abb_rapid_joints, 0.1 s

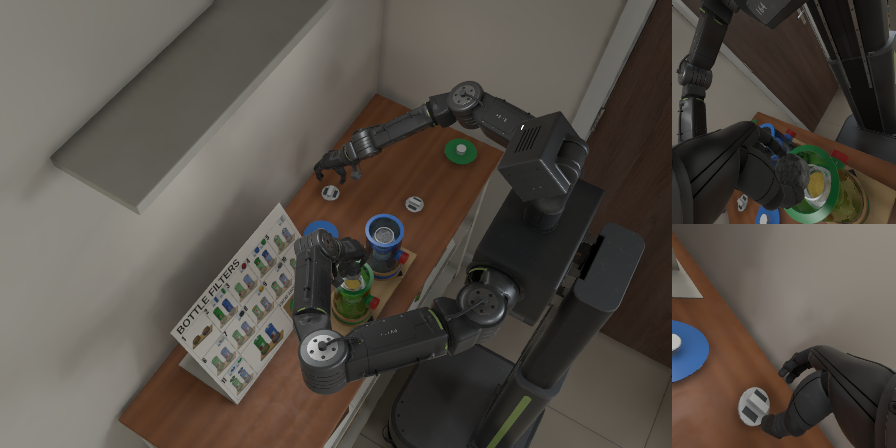R joints 73 30 -108 66 57 -29 47, 640 -162 82, -1 1 -100, 96 26 -1, 49, tips 12 8 105, 20 70 105, 5 70 105, -8 34 55, -18 33 50. L joints 91 55 -105 114 120 -59 -68, 392 137 246, -1 1 -100, 40 92 0, 24, tips 13 -14 104, 13 -64 105, 5 -38 53, -9 -35 47, -18 -35 43. Torso joints 838. Base. Camera 21 826 1704, 28 -45 -85, -85 -53 0
T_ROB_R: MoveAbsJ [73.4,29.8,-108.4,66.3,57.0,-29.1,46.7], vmax, fine, tool0;
T_ROB_R: g_MoveTo 49.3;
T_ROB_R: Set_thumb [12.5,8.5,104.5];
T_ROB_R: Set_index [19.9,70.4,105.4];
T_ROB_R: Set_middle [5.2,70.4,105.2];
T_ROB_R: Set_ring [-8.4,33.6,55.4];
T_ROB_R: Set_little [-18.0,33.0,50.0];
T_ROB_L: MoveAbsJ [91.2,55.4,-105.3,113.8,119.7,-58.7,-68.1], vmax, fine, tool0;
T_ROB_L: g_MoveTo 23.7;
T_ROB_L: Set_thumb [12.5,-14.4,104.3];
T_ROB_L: Set_index [12.6,-63.6,105.2];
T_ROB_L: Set_middle [5.4,-37.7,52.8];
T_ROB_L: Set_ring [-8.8,-35.4,47.3];
T_ROB_L: Set_little [-18.2,-34.8,43.0];
Set_torso [837.6];
Set_base [0.0,0.0,0.0];

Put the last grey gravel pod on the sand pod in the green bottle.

T_ROB_R: MoveAbsJ [72.6,28.8,-108.1,64.4,55.5,-28.7,47.9], vmax, fine, tool0;
T_ROB_R: g_MoveTo 49.7;
T_ROB_R: Set_thumb [12.6,8.2,104.5];
T_ROB_R: Set_index [20.0,71.1,105.4];
T_ROB_R: Set_middle [5.2,70.3,105.1];
T_ROB_R: Set_ring [-8.5,33.7,55.8];
T_ROB_R: Set_little [-17.7,33.1,50.4];
T_ROB_L: MoveAbsJ [90.8,54.5,-105.4,113.8,119.1,-57.2,-67.0], vmax, fine, tool0;
T_ROB_L: g_MoveTo 8.3;
T_ROB_L: Set_thumb [12.9,-26.7,102.4];
T_ROB_L: Set_index [13.8,-51.6,103.2];
T_ROB_L: Set_middle [5.4,-37.8,52.7];
T_ROB_L: Set_ring [-9.0,-35.6,47.1];
T_ROB_L: Set_little [-17.9,-34.8,42.9];
Set_base [-0.1,0.0,0.0];
